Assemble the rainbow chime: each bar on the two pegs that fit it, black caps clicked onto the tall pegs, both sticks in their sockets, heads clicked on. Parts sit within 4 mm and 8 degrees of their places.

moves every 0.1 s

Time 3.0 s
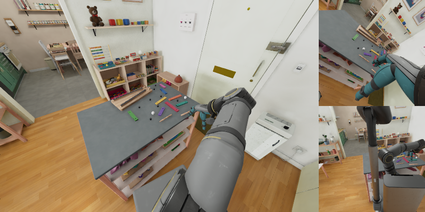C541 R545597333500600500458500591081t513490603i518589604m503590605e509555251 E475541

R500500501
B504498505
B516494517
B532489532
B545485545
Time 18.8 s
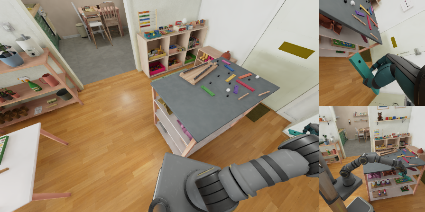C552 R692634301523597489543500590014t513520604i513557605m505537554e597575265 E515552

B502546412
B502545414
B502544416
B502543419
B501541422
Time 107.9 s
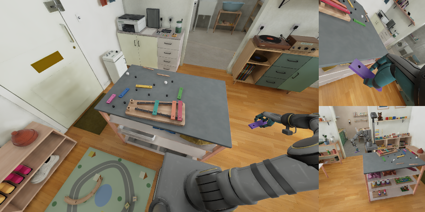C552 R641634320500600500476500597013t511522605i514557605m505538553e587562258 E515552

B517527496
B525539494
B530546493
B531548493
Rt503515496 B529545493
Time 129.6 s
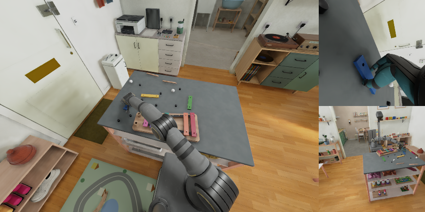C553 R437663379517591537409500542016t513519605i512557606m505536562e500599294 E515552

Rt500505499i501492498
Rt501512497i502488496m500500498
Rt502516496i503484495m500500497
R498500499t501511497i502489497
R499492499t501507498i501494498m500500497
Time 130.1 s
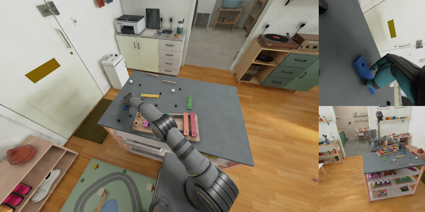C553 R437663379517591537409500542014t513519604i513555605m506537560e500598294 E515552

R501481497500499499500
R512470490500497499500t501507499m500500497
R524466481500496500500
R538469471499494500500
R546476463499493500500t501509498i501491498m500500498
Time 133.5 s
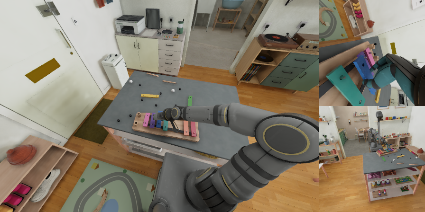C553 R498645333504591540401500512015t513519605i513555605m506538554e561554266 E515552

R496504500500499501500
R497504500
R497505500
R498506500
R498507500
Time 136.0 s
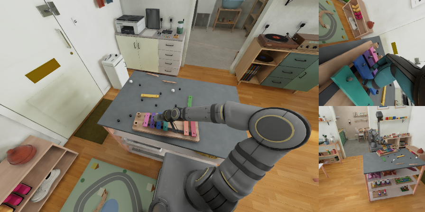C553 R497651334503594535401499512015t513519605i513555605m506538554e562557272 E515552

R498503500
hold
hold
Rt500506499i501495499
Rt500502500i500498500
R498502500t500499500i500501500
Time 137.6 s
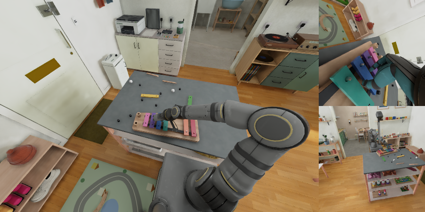C553 R497650334503595532401499513019t513517605i512559606m506538555e562557273 E515552

R493478516496512501500t500501500i500501500m500499503
R489479532493520501500m500499505
R484487546490528503500t500501500m500499506
R482494552489531504500t500501500
R482502553490533505500
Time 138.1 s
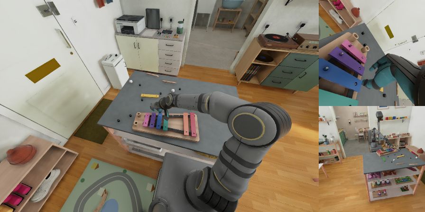C553 R493643349507598517411498545018t513518605i512560606m506536561e549554274 E515552

R483506552490533505500m500500502
R484508550491533506500
R485508549491533507500
R486508548493533508500
R486509548493533509500
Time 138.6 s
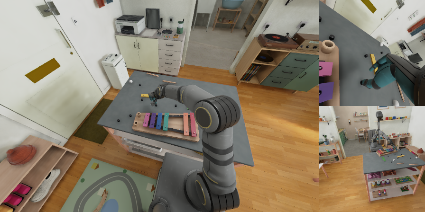C553 R487645370501600501442499582018t513518605i512560606m506536562e532561284 E515552

R486509548495534510500
R486510548495534511500
R486511550497534511500
R486512550498533511500
R487516547499530510500
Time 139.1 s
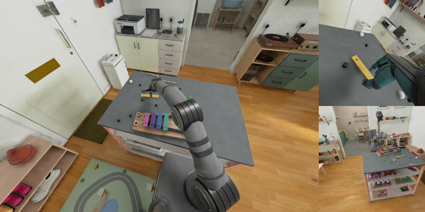C553 R481648392484599498488500599018t513518605i512560606m506536562e518576294 E515552

R488518540500525509500
R492521527500518507500
R495520515500512504500
R498515505
hold
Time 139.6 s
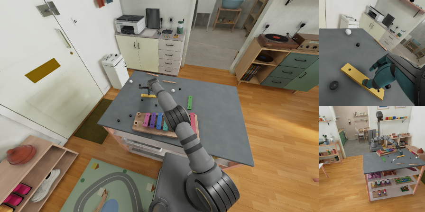C553 R478655402476597502510501599018t513518605i512560606m506536562e512592300 E515552

R499504499
R499503498501500500500
hold
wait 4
R499501498
hold
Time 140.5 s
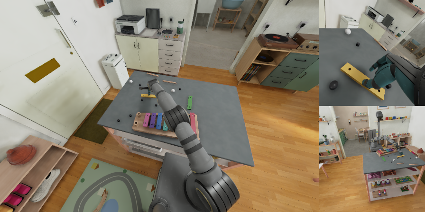C553 R478655402476597503510500599018t513518605i512560606m506536562e512592300 E515552

hold
R499501498
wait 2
R500507498t500498500i500502500
R500512497t500494500i500506500
R500517497499501500500
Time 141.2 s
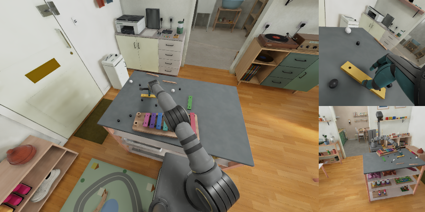C553 R479658401476597503510500599023t513515605i512564606m506536563e512592300 E515552

R499517497
R499517498
R499515499
R499511499
hold
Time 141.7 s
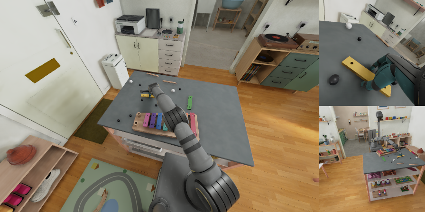C553 R479663401476597502511500599026t513512605i512566606m506536563e511595300 E515552

hold
hold
Rt500504500i500496500
Rt500506500i500494500
Rt500506500i500494500
Rt500505500i500493500
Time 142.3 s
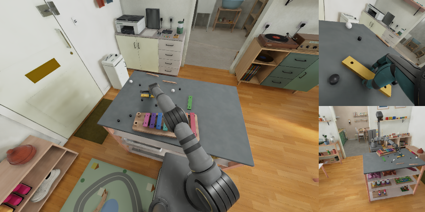C553 R479663401476597502511500599018t513518605i512561606m506536563e511595301 E515552

Rt500505500i500493500
Rt500504500i501493500
Rt500501499i501496499
Rt500507498i501492497m500500499
Rt501513497i502487496m500500497
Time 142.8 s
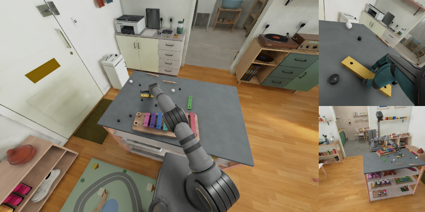C553 R479663401476597502511500599014t513519604i513556605m506536562e511595301 E515552

Rt501517496i502485496
R499499498i502486496m500500497
R500491497500498500500m500500497
R502482495500495500500i502485495
R511475484500489500500t502515496m500500497
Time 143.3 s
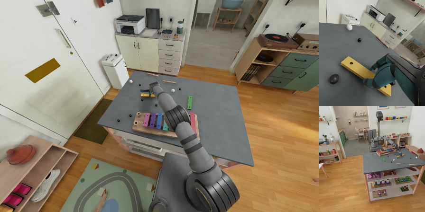C553 R480660400476597501508500600013t513520604i513555605m506536557e512593300 E515552

R520473472500482500500
R529476458500475500500
R533481450500470500500m500500498
R535485446500467499500
R536487446500465499500
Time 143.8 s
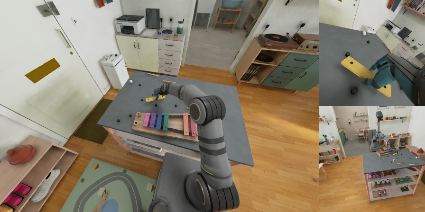C553 R493651382477597493470500595013t513520604i513555605m506536554e532571295 E515552

R536488446500464500500m500501499
R537488447500463500500
R537488447500463501500
R537488447499463500500
R537489446499464501500
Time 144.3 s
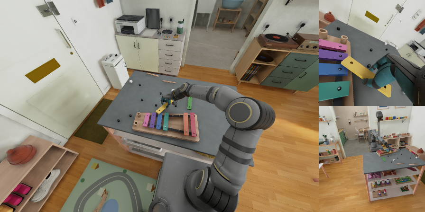C553 R509646359485597483425500566014t513520604i513555605m506537553e558564286 E515552

R538489446499464500500
R538490446499465501500
R538491447499467500500
R534495451498472500500
R529500458498477500500
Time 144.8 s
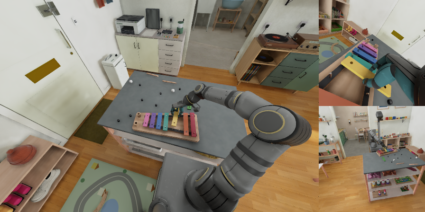C553 R525642337494597477403500525014t513520604i513555605m506537553e567561275 E515552

R520506470499484500500
R511511482499489500500
R504510491
hold
hold
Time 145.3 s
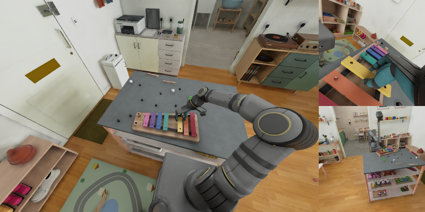C553 R530645331497597476401500512014t513520604i513555605m506537553e570561273 E515552

hold
hold
hold
hold
hold
R498499500
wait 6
R499501499501501500500
R499502499
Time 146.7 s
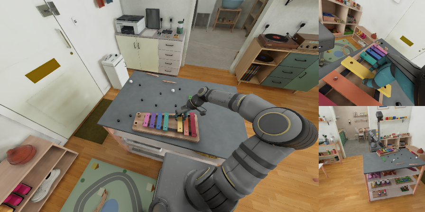C553 R530645331497597476401500513014t513520604i513555605m506537553e570561274 E515552

R498503499
R498503499
R498504499
R498505499
R498507499
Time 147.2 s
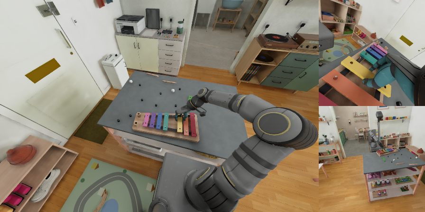C553 R530647331497597476401500513014t513520604i513555605m506537553e570562274 E515552

R498508499t503515496i502486496m500501499
R499508499
R499507499
R499507499
R498506499
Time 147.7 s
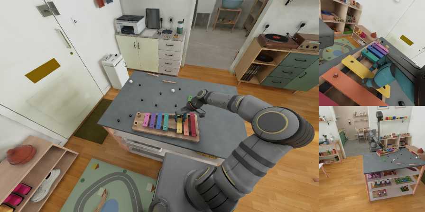C553 R530650331497597476401500513014t515521604i513556606m506538553e571563275 E515552

R498505499
hold
hold
hold
R498502499t501511497i501489497
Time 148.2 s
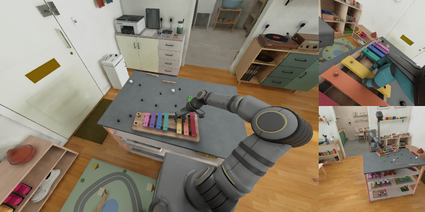C553 R530651331497597476401500513014t515521604i514556606m506538553e571564276 E515552

R498504499t500504499i500496499
Rt500499500i500501500
R499501499t500499500
R499492499t500499500i500502500
R500483501501501500500t500498500i500502500
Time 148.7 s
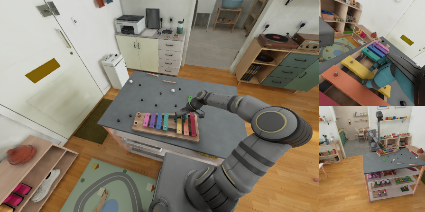C553 R530650331497597476401500513018t514518604i513558606m506538553e571564276 E515552

R506477512503502500500
R514478526505502500500t500499500i500502500m500499503
R522486540507503499500t499501500m500498506
R527496547509503499500m500498506
R528504551510504498500t499501500m499500505
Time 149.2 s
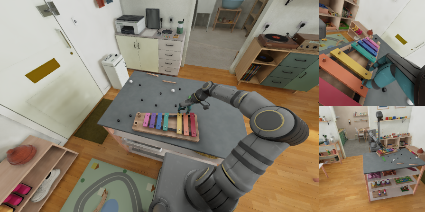C553 R538644345497599485401499517018t514518604i513560606m506536558e572565277 E515552

R529508552511504498500m499500504
R528510552511504498500
R529510551511504498500m500500502
R529511551511504497500
R528513549510504497500i499500500
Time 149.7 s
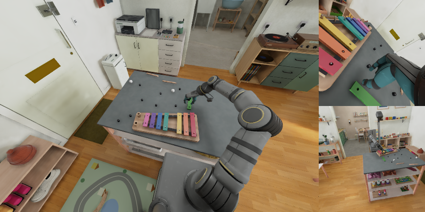C553 R551648369499600500403499523018t513518604i513561606m505536562e574576287 E515552

R523515543509503497500
R518517533507502498500
R511518520505502499500
R505517510
R500511503502501499500
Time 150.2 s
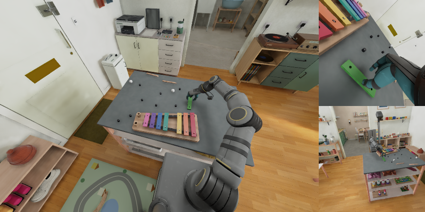C553 R558655381501600508403499525018t513518604i512561606m505536562e574588295 E515552

hold
hold
hold
R499507498t499498500i500502500
R499513498500499500500t499494500i500505500
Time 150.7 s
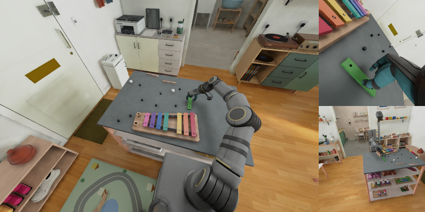C553 R558656382502600508403500526020t513517605i513562606m505536562e574589296 E515552

R499518498
R499517498t500496500
R498515498
R498512497
R497508497
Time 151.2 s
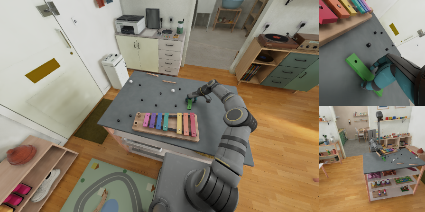C553 R559663382502600508403500525026t513512605i512566606m505536562e574593297 E515552

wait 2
R498500497
hold
Ri500501499
hold
Rt500506500i500495500
Ri500495500
Ri500495500
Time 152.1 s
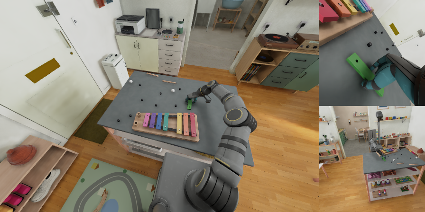C553 R559663382502600508403500525021t513516605i513563605m505536562e574593297 E515552

Rt500505500i500495500
Rt500504500
Rt500504500i500496500
Rt500505500i500495500
Rt500502499i500498499
Rt501508498i501493498m500500499
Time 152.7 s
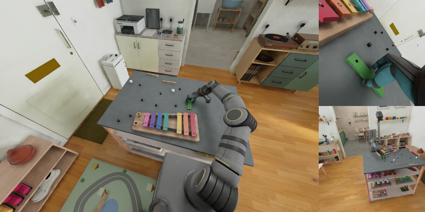C553 R559663382502600508403500525014t513520605i513558605m505536562e574593297 E515552

Rt501513496i502487496m500500497
R497495497t501515496i502486496
R497485496m500500497
R492473491501499500500i502486496m500500497
R485464481
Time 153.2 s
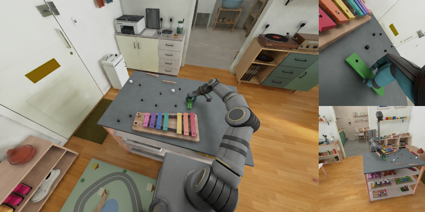C553 R558658380502600509403500524013t513522604i513557605m505537558e574591296 E515552

R475463469501498500500m500500497
R466468457500497500500
R460476450500496500500
R457482446499496500500m500500498
R456485444499496500500
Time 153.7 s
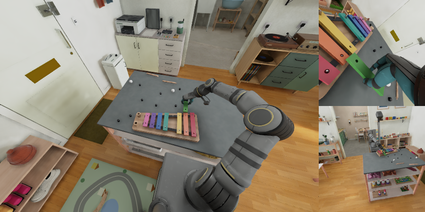C553 R543646362502600509402500520013t513522604i513557605m505537554e574571283 E515552

R456486444499496500500
R456486444500496500500m500501499
R455487444500496501500
R457492447500496501500
R462500453
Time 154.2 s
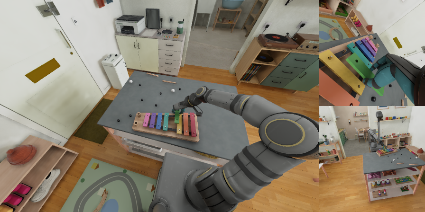C553 R525641339501600510401500515013t513522604i513557605m505537553e567557267 E515552

R471508464499497500500
R482514477
R490513489
hold
R497504498
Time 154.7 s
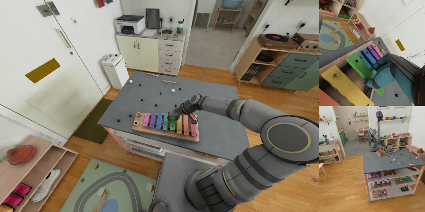C553 R519645332501600509401500513013t513522604i513557605m505537553e564555264 E515552

hold
hold
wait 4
R500500499501501502500
R501501499501501503500
R501502499501501503500
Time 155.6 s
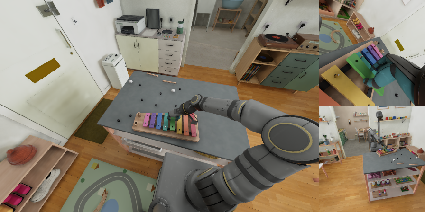C553 R519646332500600509401498513013t513522604i513557605m505537553e566555264 E515552

hold
R499503499
R498504499
R498506499
R498507499
